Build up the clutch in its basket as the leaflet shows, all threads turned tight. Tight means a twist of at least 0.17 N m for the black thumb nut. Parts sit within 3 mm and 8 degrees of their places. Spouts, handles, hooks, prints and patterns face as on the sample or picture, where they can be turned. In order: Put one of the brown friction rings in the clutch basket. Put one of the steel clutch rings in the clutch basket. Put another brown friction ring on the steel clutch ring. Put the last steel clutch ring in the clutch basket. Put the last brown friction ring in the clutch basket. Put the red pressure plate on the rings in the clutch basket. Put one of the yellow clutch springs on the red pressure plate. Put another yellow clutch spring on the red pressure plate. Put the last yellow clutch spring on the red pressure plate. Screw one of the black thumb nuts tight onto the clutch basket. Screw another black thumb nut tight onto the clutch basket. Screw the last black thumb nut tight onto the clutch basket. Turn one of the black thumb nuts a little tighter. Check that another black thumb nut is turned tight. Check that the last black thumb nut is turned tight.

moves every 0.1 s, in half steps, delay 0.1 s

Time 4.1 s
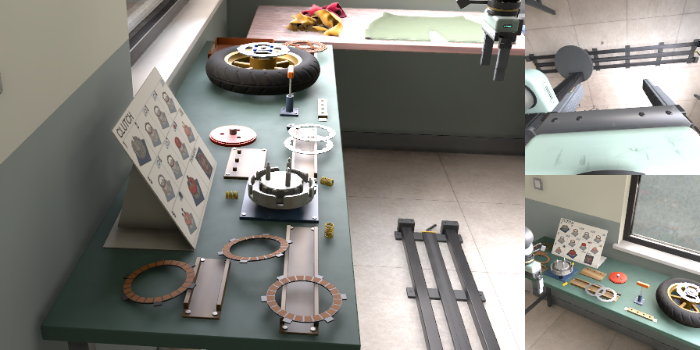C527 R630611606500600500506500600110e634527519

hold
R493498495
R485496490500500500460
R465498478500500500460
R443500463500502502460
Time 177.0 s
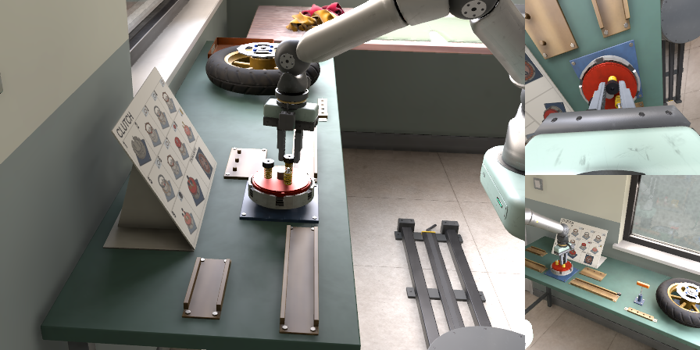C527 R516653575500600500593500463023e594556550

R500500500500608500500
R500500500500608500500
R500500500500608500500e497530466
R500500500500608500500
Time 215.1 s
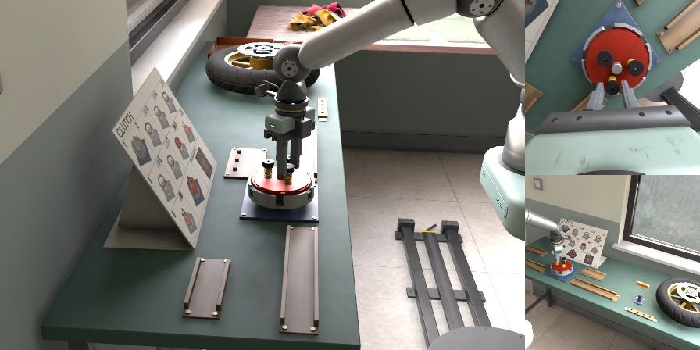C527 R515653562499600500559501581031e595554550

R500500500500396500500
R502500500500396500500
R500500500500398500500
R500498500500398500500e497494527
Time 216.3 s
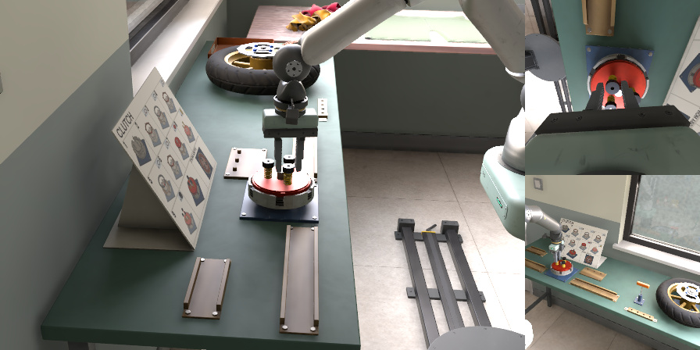C527 R515653563500600500402500482031e592549570

R500500500500480500500
hold
R500500500500500500482
R500500500
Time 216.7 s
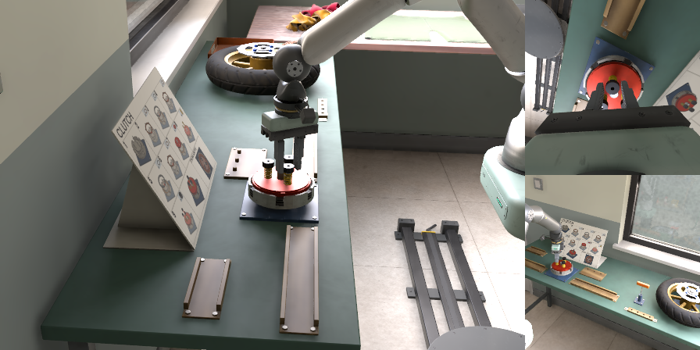C527 R515653562500600500410500456031e592549572

hold
hold
R500500500500508500500
R500500500500548500500
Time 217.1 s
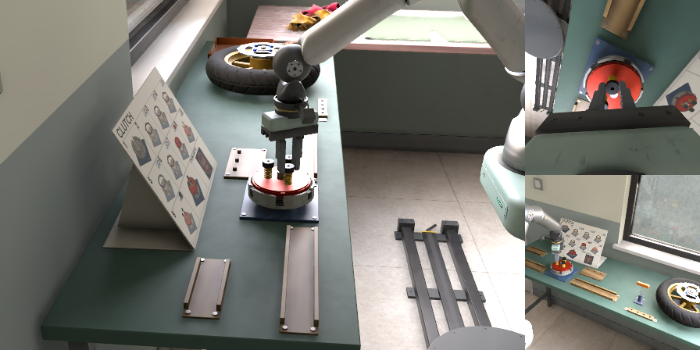C527 R515653562500600500410500457024e592549572

R500500500500588500500
R500500500500604500500
R500500500500608500500
R500500500500608500500e505506463
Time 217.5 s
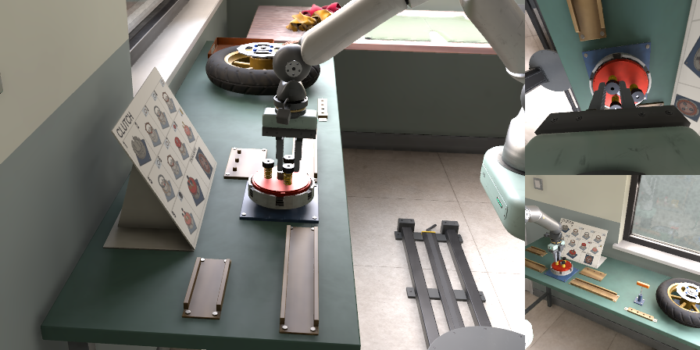C527 R515653562500600500402500521024e593549568

R500500500500608500500
R500500500500608500500
R500500500500608500500
R500500500500608500500
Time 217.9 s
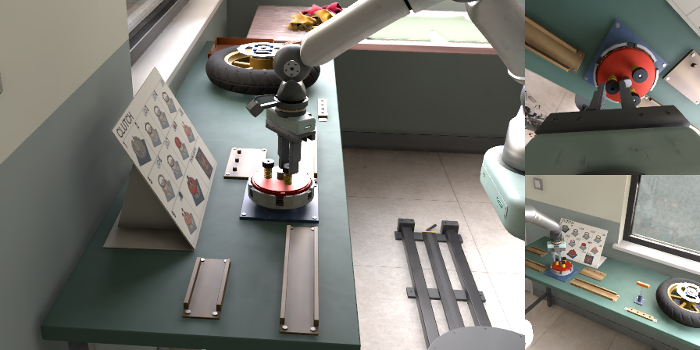C527 R515653562500600500450500587024e594550561

R500500502500608500500e503512463
R500500502500606500500
R500500502502608500500
R500500502500608500500
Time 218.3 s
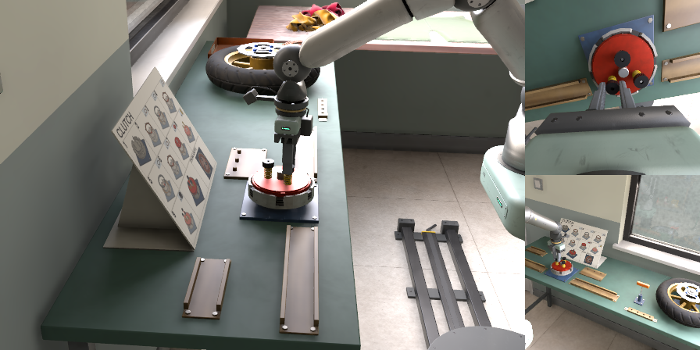C527 R515653562500600500531501595024e595553553

R500500502500608500500
R500500502500608500500e503522461
R500500502502608500500
R500500502502608500500
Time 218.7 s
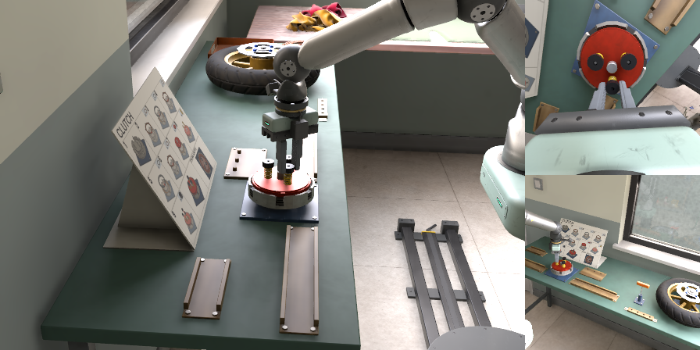C527 R515653562500600499591500541024e595557546

R500500502500606500500
R500500502500606500500
R500500502502608500500e500528468
R500500502502608500500
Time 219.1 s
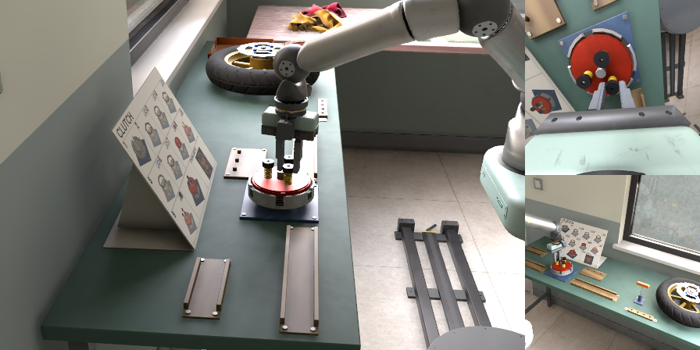C527 R515653562500600500592500460024e596561539

R500500502500608500500
R500500502500608500500e500530470
R500500502500608500500
R500500502502608500500
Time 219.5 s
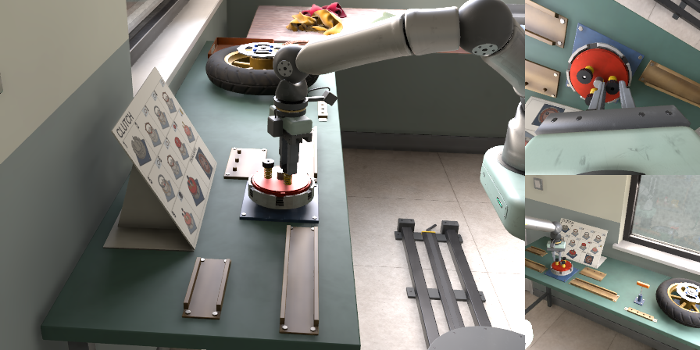C527 R515653562500600500532500405024e596567533

R500500502502600500500
R500500502500562500500
hold
hold
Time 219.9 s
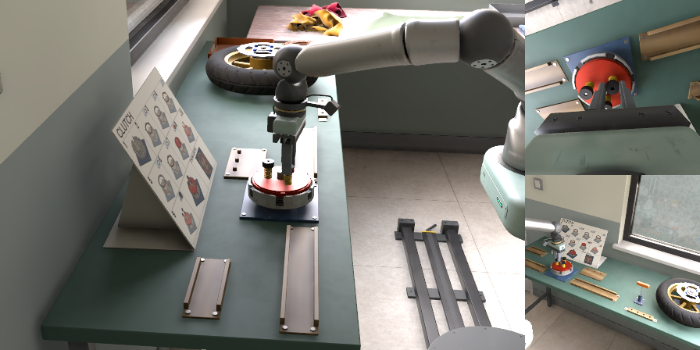C527 R515653562500600500474500403024e596572529

R500500502500500500500
hold
R500500502500500500510
R500500502500500500508
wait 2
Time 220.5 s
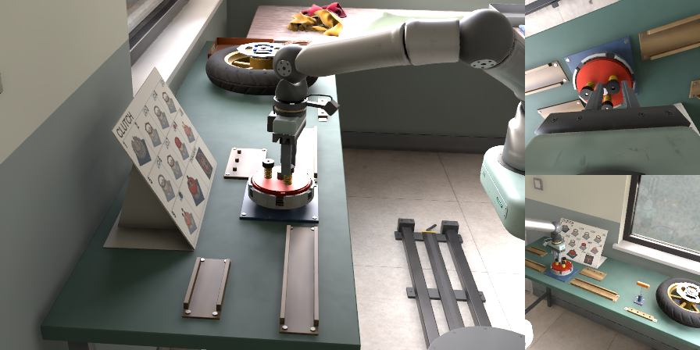C527 R515653563500600500474500404032e596572529

R502500498500492500500e499506496
R500500498500454500500
R500500500500412500500
R500498502500396500500
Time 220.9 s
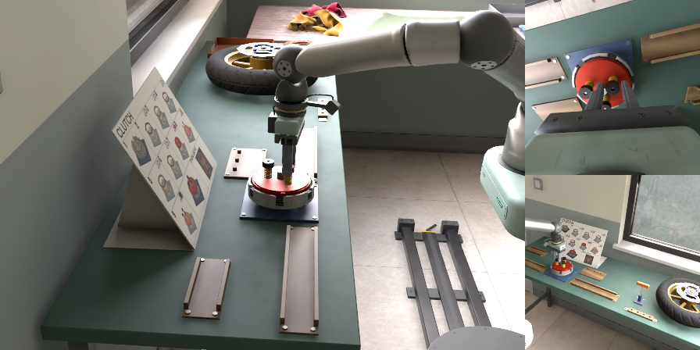C527 R515654562500600500489500401032e596572529

R500500500500392500500e501474522
R500500500500392500500
R500500500500392500500
R500500500500392500500
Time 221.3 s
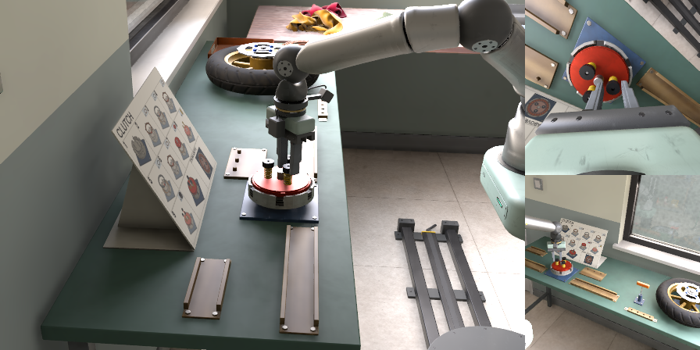C527 R515653563500600500565500424032e596565534

R500500500500392500500
R500500500500394500500e499480524
R500500500500394500500
R500500498500394500500
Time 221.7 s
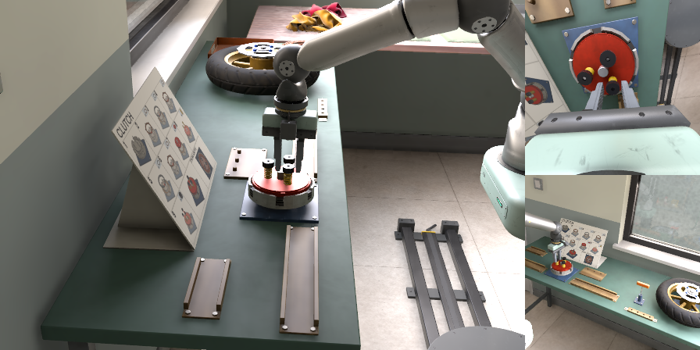C527 R515653563500600500600500497032e596560541

R500498500500392500500
R500500500500392500500
R500502500500392500500e496486529
R500500500500392500500
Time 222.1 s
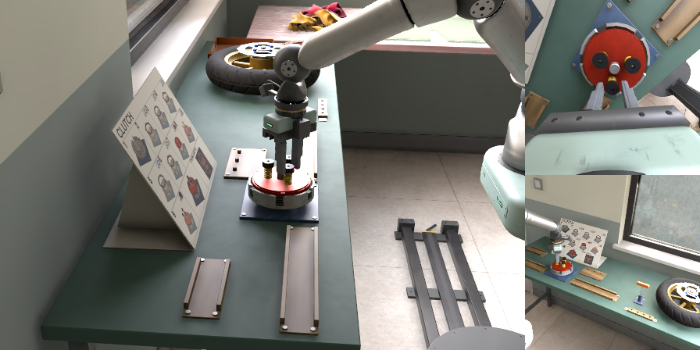C527 R515653562500600500569500572032e595555549

R500500500500394500500
R500500502500394500500
R500500500500392500500
R500500498502392500500e496492527
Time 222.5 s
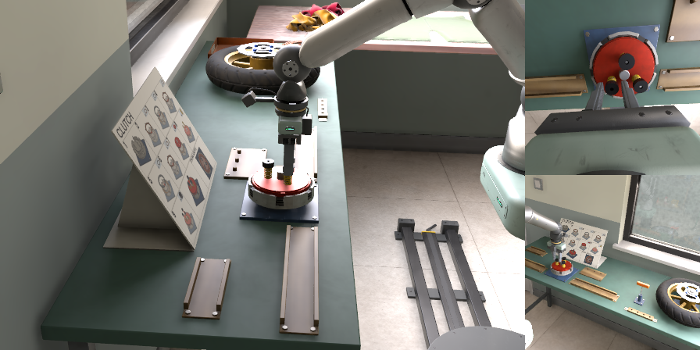C527 R515653563500600500494500600032e594552556

R500498500500394500500
R502500500500394498500
R500500502500394500500
R500500498500392500500e497496527
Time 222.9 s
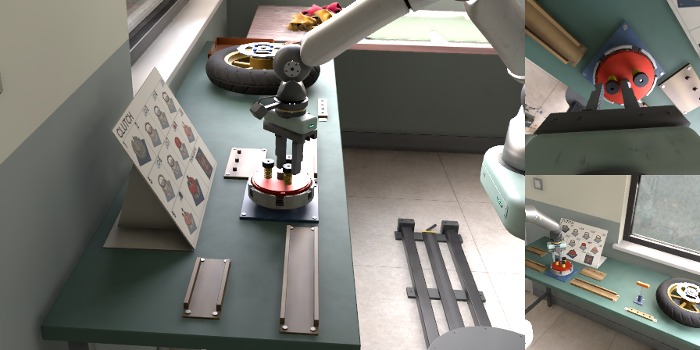C527 R515653563500600500422500563032e593550563

R500500500500400500500
R500500500500438500500
hold
hold
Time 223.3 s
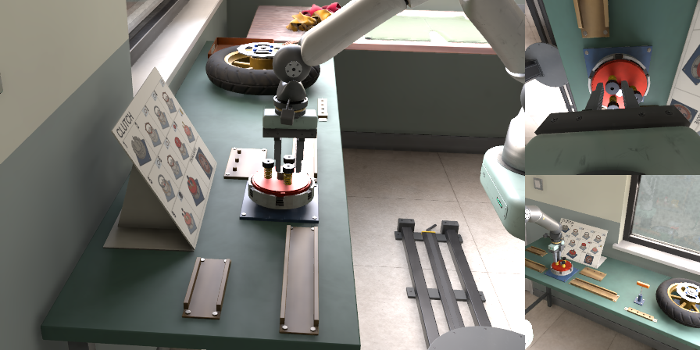C527 R515653562500600500400500499032e593549569

R500502500500500500482
hold
hold
hold
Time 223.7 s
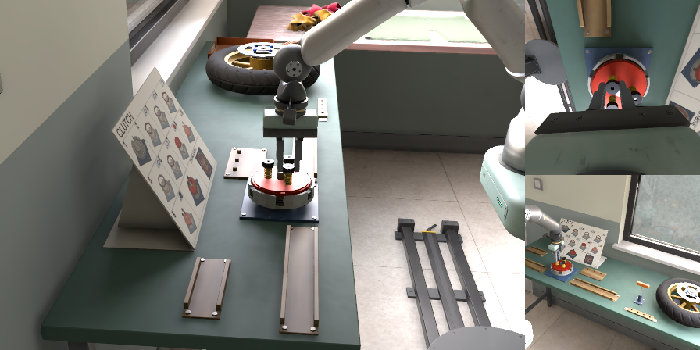C527 R515653562500600500400500498024e593549569

R500500500500508500500
R500500500500548500500
R500500500500588500500
R500500500500604500500
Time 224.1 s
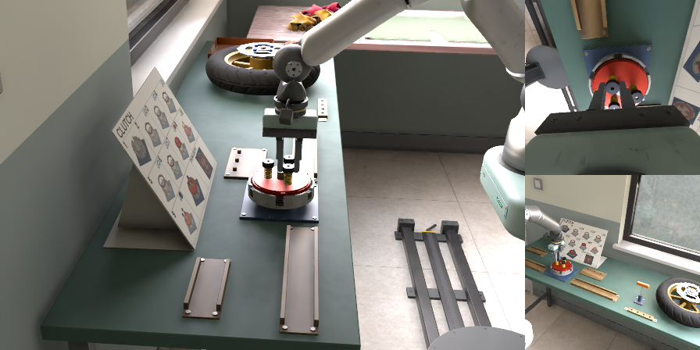C527 R515653562500600500401500514024e593549568

R500500500500608500500e505508463
R500500500500608500500
R498500500500608500500
R498500500500608500500
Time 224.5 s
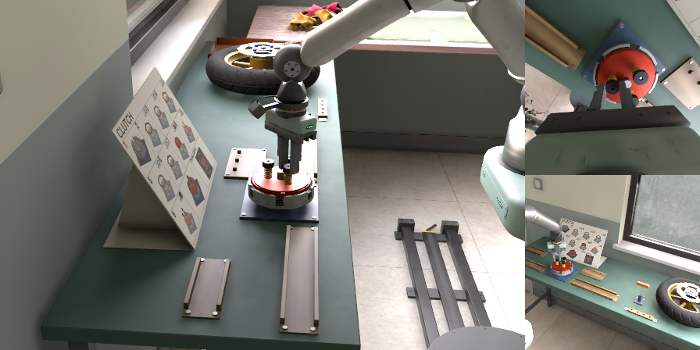C527 R515653562500600500443500582024e594551560

R498500500500608500500
R498500500500608500500e503514461
R498500502500608500500
R498500502502608500500
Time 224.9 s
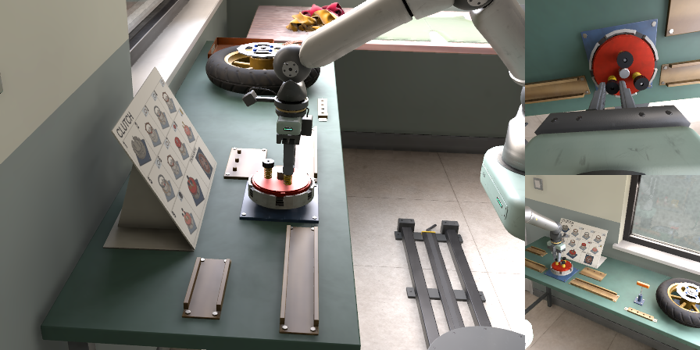C527 R515653562500600499523501597024e595553553

R498500502502606500500
R498500502502606500500
R498500502502608500500e503522463
R498500502502608502500
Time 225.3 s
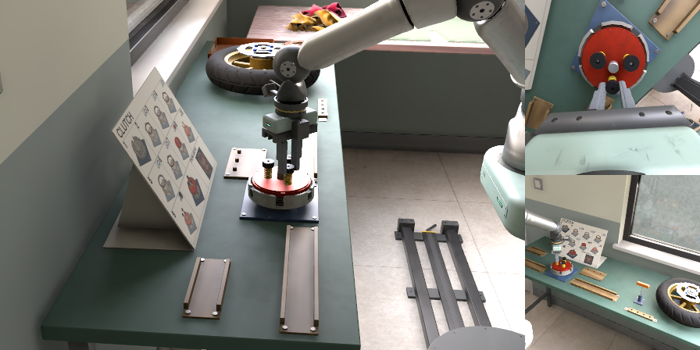C527 R515653562500600499587500549024e595557546

R501500504502608500500
R501500504500608500500e502528467
R501500504502608500500
R501500504502608500500
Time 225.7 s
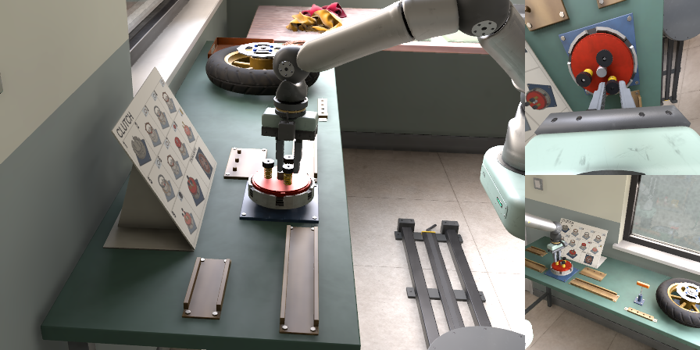C527 R515654562500600499595500469024e596562539

R501500504502608500500
R500500502502608500500
R502500502500608500500e500530472
R502500502500608500500
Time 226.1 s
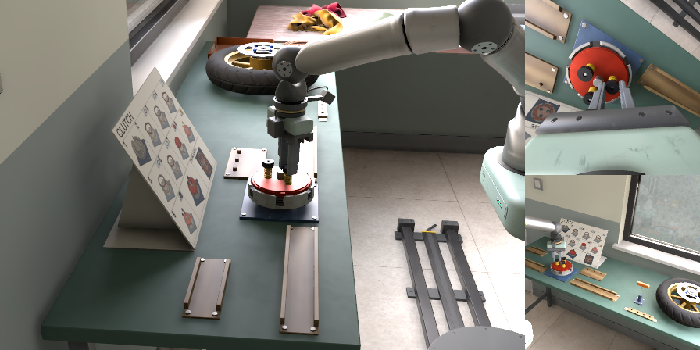C527 R515654562500600500540500409024e596568533

R502500502502600500500
R502500502502562500500
hold
hold
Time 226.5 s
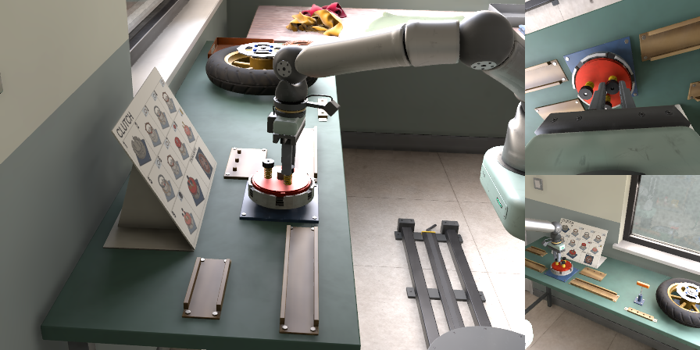C527 R515654562500600500474500404024e596573528

hold
R502500502500500498510
R502500502500500498508
hold
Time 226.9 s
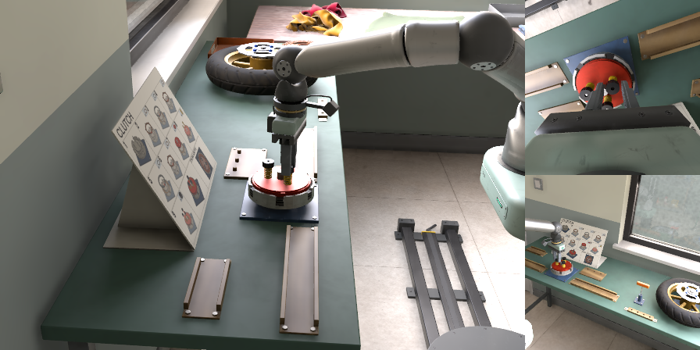C527 R515654562500600500472500404034e596573528

hold
R500500500500474500500
R500500500500430500500e501486510
R500500500500402500500
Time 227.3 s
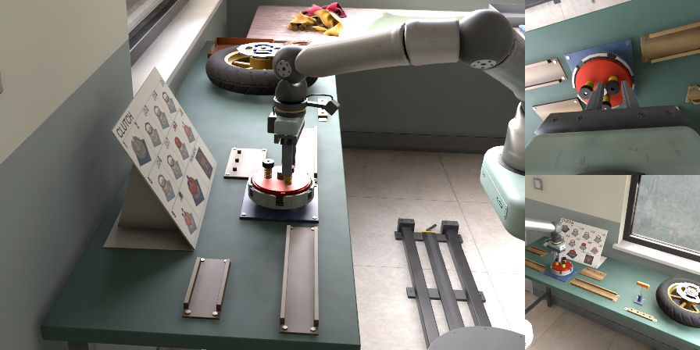C527 R515653562500600500488500401032e596572529

R500500500500392500500
R500500500500392500500
R500500500500392500500e499476522
R500500500500392500500
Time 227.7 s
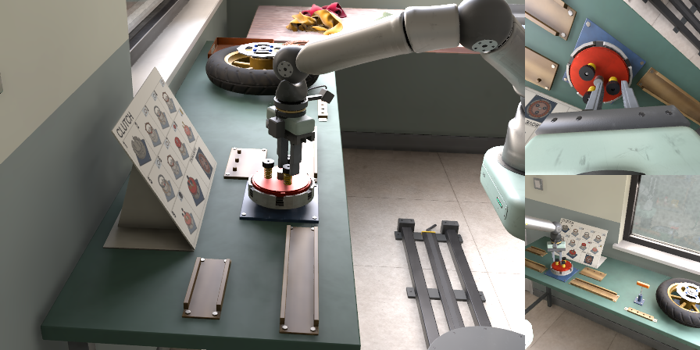C527 R515654562500600500564500423032e596566534

R500500500500392500500
R500500500500392500500
R500500500500392500500e498478529
R500500500500392498500
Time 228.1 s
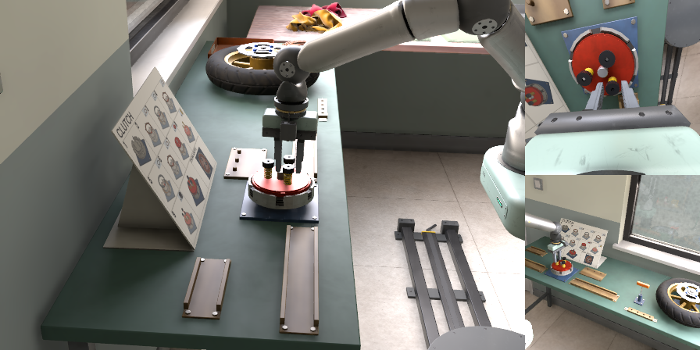C527 R515654562499600500600501496032e596560540

R500500500500392498500
R500498500500394500500
R500498500500394500500e498484531
R500500500500392500500
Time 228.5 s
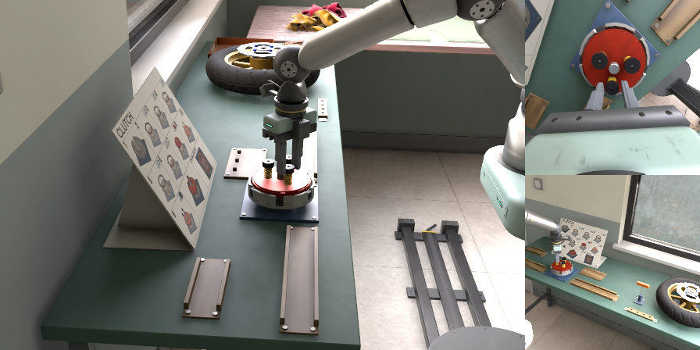C527 R515653562500600500570500571032e595556547

R500500500500392500500
R500500500500392498500
R500500500500392498500e494490529
R500500500500392500500
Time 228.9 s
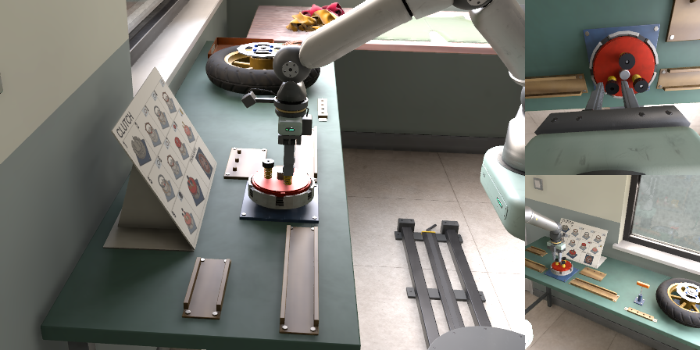C527 R515654562500600500494500600032e594553555

R500500500500392500500
R500500500500392500500
R500500500500394500500
R500500500500394498500e496496529
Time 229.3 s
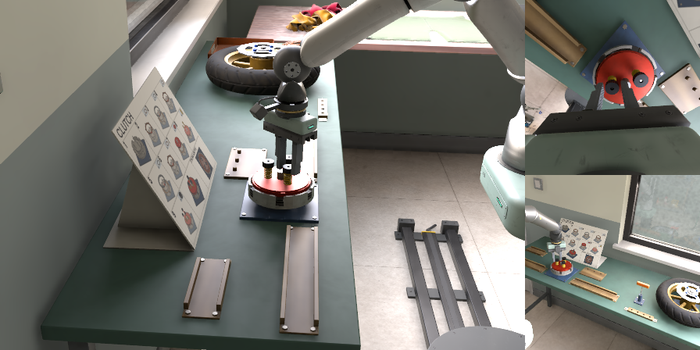C527 R515654562500600500422500563032e594550562

R500500500500392498500
R500500500500416500500
R500500500500462500500
hold
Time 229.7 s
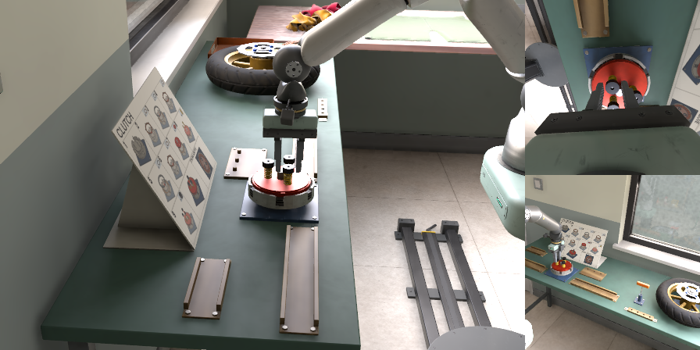C527 R515653562500600500400500499032e593549568

hold
R500500500498500500482
hold
hold
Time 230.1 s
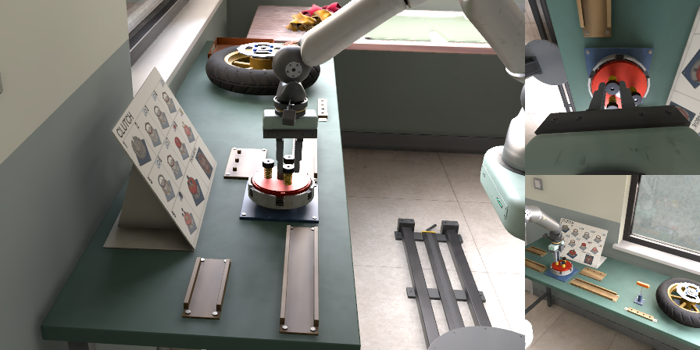C527 R515654562500600500400500498024e592549569

hold
R500500502500526500500
R500500502500570500500
R500500502502598500500e505504465
R500500502502608500500
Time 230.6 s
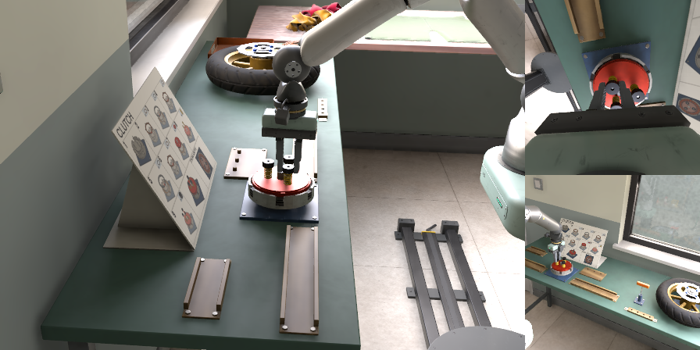C527 R515654562500600499403500523024e593549567

R500500500502608500500
R500500502500608500500
R500500502500608500500e505510465
R500500502500608500500
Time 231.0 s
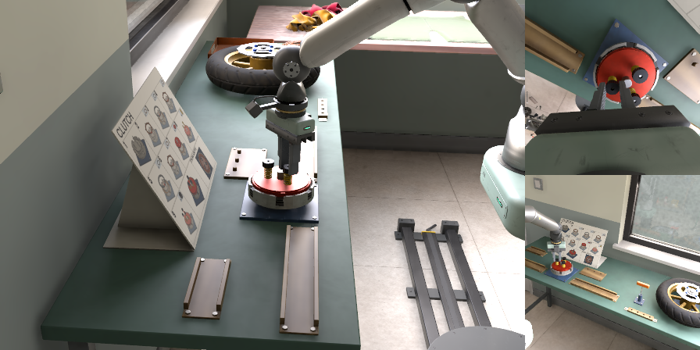C527 R515654562500600499452501588024e594551560

R500500502502608500500
R500500502502608500500
R498500502502608500500
R498500502502608500500e505520461
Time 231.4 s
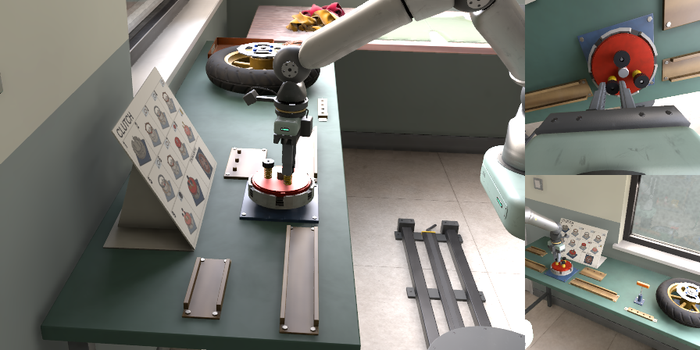C527 R515654562500600500533500595024e595553552

R498500502502606502500
R500500502502608502500
R500500502500608500500
R500500502500608500500e501524466
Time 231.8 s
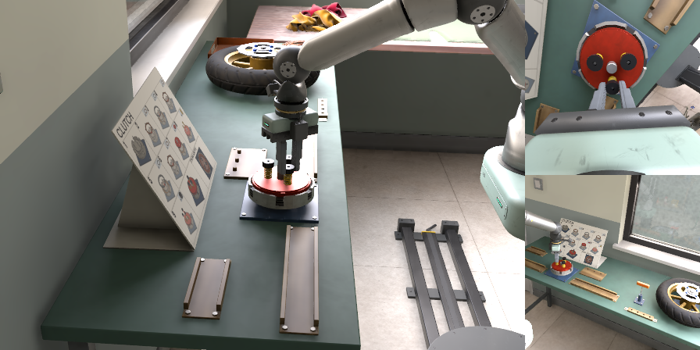C527 R515654562500600500592500539024e595558545

R500500502502608500500
R500500502502608500500
R500500502500608500500
R500500502500608500500e500530468
